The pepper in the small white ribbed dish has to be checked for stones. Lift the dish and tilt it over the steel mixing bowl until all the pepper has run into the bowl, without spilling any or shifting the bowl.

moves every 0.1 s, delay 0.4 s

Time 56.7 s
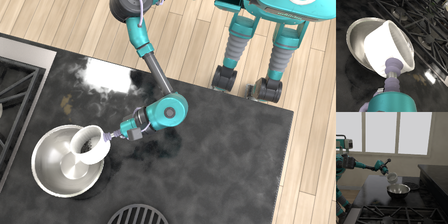C574 R455724295411532467455445570000e478704380

R494502495
hold
hold
hold
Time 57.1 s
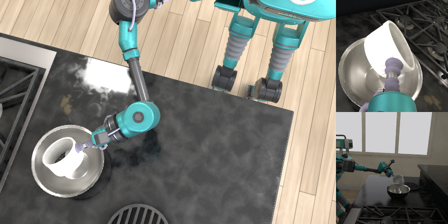C574 R445724290413531462452452573000e478707379

hold
hold
hold
hold
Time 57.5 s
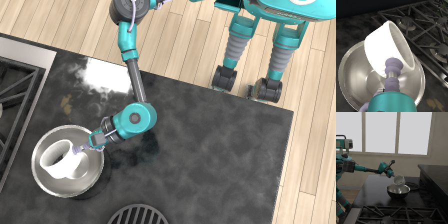C574 R445724290413531462451452573000e478708379

hold
R500499500490503495500
R500499500478507490500
R500500500470511487500
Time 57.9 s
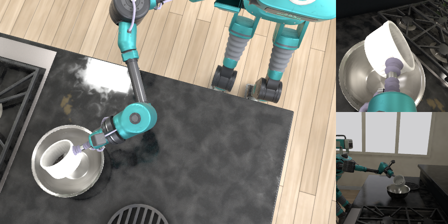C574 R445724290413531462451452573000e478708379

R500500500464513484500
R501500500461514483500
R500500500461514483500e499508499
R500500500463512484500
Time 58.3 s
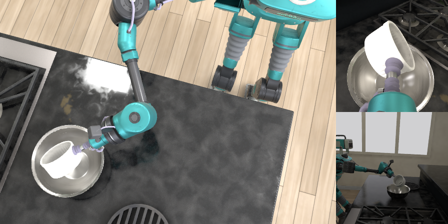C574 R445724290413531462457489590000e477710379

R500499500467511486500
R500500500471511487500
R500501500474510488500
R500500500484506493500
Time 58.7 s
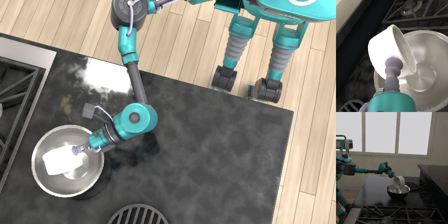C574 R445724290413531461477543587000e477714379

hold
hold
R500500500500500500500
hold
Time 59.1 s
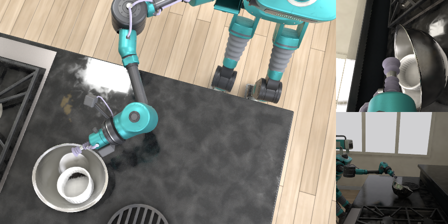C574 R445724290413530462497575567000e477717379

hold
hold
hold
hold
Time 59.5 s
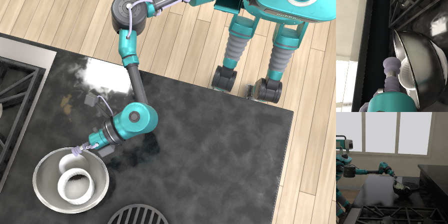C574 R445724290413530462497575566000e477717379

hold
hold
hold
hold
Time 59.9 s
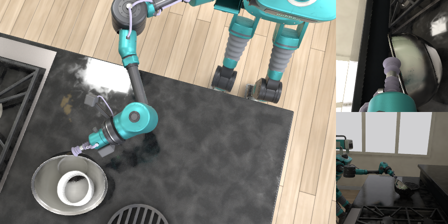C574 R445724290413530462497575567000e477717379

hold
hold
hold
hold
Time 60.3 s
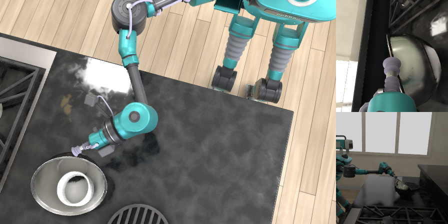C574 R445724290413530462497575567000e477717379

hold
hold
hold
hold
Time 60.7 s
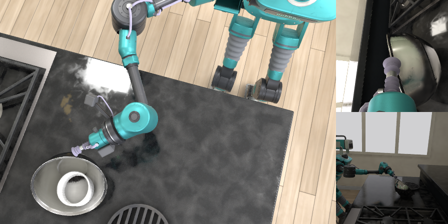C574 R445724290413530462497575567000e477717379

hold
R500498499501498500540
R499495499502495499500
R498490498504491498500
R497487496505487498500
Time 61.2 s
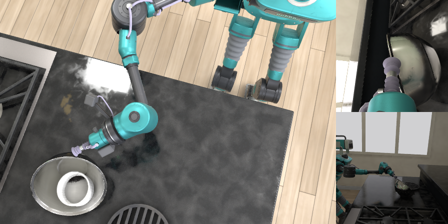C574 R445724290413530462497575567000e477717379

R495490493507484498500
R492495491508483497500
R489500488507483497500
R487503486507483497500
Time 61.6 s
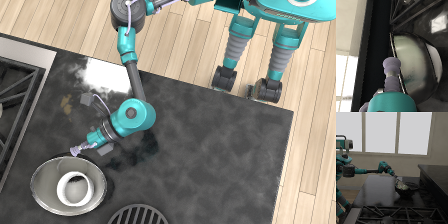C574 R444721289418534455491572569040e475715381

R486504485508483497500
R487505486508483497500
R489507490507484497500
R491510494506485498500
